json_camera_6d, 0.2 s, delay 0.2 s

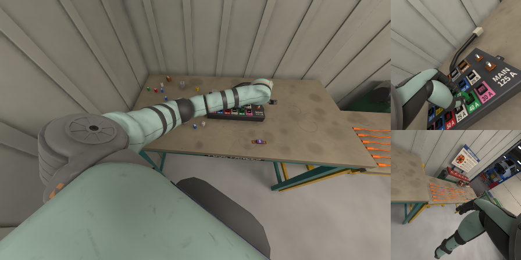R 588 153 118, 3 55 83, 87 -43 26, 81, tips 13 -10 103, 18 89 104, 3 90 105. L 245 -124 667, 2 53 85, -1 85 -53, 2, tips 13 -27 104, 15 -47 105, 5 -38 53. Base. Camera 575, -3 -55 -83
{"right": {"position": [0.588, 0.153, 0.118], "rotation": [-0.499, -0.716, 0.488, 0.866, -0.429, 0.256], "gripper": 0.081, "thumb": [0.013, -0.010, 0.103], "index": [0.018, 0.089, 0.104], "middle": [0.003, 0.090, 0.105]}, "left": {"position": [0.245, -0.124, 0.667], "rotation": [1.000, -0.006, -0.023, -0.007, 0.847, -0.532], "gripper": 0.002, "thumb": [0.013, -0.027, 0.104], "index": [0.015, -0.047, 0.105], "middle": [0.005, -0.038, 0.053]}, "base": [0.000, 0.000, 0.000]}

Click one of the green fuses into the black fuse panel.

{"right": {"position": [0.587, 0.153, 0.118], "rotation": [-0.499, -0.716, 0.488, 0.866, -0.429, 0.256], "gripper": 0.081, "thumb": [0.013, -0.010, 0.103], "index": [0.018, 0.089, 0.104], "middle": [0.003, 0.090, 0.105]}, "left": {"position": [0.245, -0.118, 0.676], "rotation": [1.000, -0.005, -0.022, -0.007, 0.846, -0.532], "gripper": 0.000, "thumb": [0.016, -0.040, 0.100], "index": [0.016, -0.034, 0.100], "middle": [0.005, -0.038, 0.053]}, "base": [0.000, 0.000, 0.000]}
